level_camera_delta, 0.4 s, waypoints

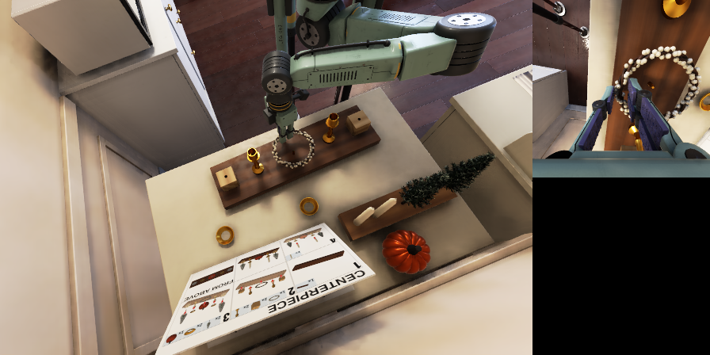R -25 672 411, 0 100 0, 52 0 -85, 21. Base. Camera 754, -11 93 36, 99 12 0

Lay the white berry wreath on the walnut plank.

R500514500500500500485 B500500500
